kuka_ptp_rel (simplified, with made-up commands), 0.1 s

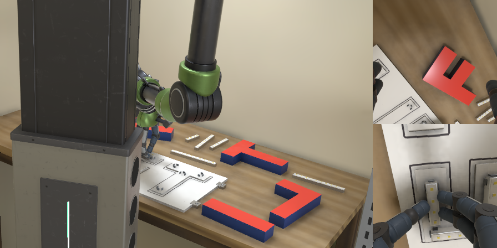R joints -37 -3 87 -35 -67 -111, 420 -26 31, -4 2 -100, -93 37 5, 8, tips 0 -15 144, 12 11 146, -12 11 146. L joints -1 19 87 37 -76 118, 649 142 206, 16 -5 -99, 48 -87 12, 126, tips 0 75 145, 12 -74 147, -12 -74 147. Torso joints 816. Base. Camera -1185 -381 796, 92 14 -38, 18 -98 7

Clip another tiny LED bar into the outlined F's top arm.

R: PTP_REL {A1 -0.01, A2 -0.04, A3 0.13, A4 0.02, A5 -0.08, A6 -0.05}
R: GRIP(0.0)
R: SET_thumb({thumb_x 0.0, thumb_y -6.0, thumb_z 2.0})
R: SET_index({index_x 0.0, index_y 5.5, index_z 2.0})
R: SET_middle({middle_x 0.0, middle_y 5.5, middle_z 2.0})
